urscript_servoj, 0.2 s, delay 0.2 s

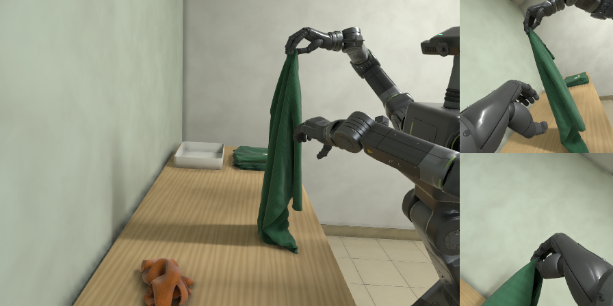R joints 151 53 -107 116 64 -51 69, 466 -144 672, 72 20 -67, 64 18 74, 0, tips 9 53 119, 20 54 125, 2 60 127, -12 51 122, -28 52 109. L joints 93 67 -83 116 136 -33 -27, 413 106 426, 6 -62 -78, -45 68 -57, 50, tips 15 -14 124, 21 -79 125, 4 -80 125, -13 -80 122, -28 -82 110. Torso joints 378. Base. Camera 610 1054 678, 4 -96 -29, -100 -6 5
servoj([2.6292, 0.9178, -1.8710, 2.0325, 1.1102, -0.8891, 1.2012]) # right
rq_move(255) # right
set_thumb([0.009, 0.053, 0.119]) # right
set_index([0.020, 0.054, 0.125]) # right
set_middle([0.002, 0.060, 0.127]) # right
set_ring([-0.012, 0.051, 0.122]) # right
set_little([-0.028, 0.052, 0.109]) # right
servoj([1.6248, 1.1697, -1.4446, 2.0220, 2.3673, -0.5673, -0.4784]) # left
rq_move(122) # left
set_thumb([0.015, -0.014, 0.124]) # left
set_index([0.021, -0.079, 0.125]) # left
set_middle([0.004, -0.080, 0.125]) # left
set_ring([-0.013, -0.080, 0.122]) # left
set_little([-0.028, -0.082, 0.110]) # left
set_torso([0.378])
set_base([0.000, 0.000, 0.0000])

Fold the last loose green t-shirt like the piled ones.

set_thumb([0.019, 0.075, 0.106]) # right
set_index([0.020, 0.036, 0.116]) # right
set_middle([0.005, 0.045, 0.120]) # right
set_ring([-0.012, 0.050, 0.122]) # right
servoj([1.7078, 1.2121, -1.7011, 2.1953, 2.0649, -0.2276, -0.0534]) # left
rq_move(108) # left
set_thumb([0.015, -0.012, 0.124]) # left
set_index([0.021, -0.081, 0.125]) # left
set_middle([0.004, -0.081, 0.125]) # left
set_ring([-0.013, -0.082, 0.122]) # left
set_little([-0.028, -0.085, 0.110]) # left
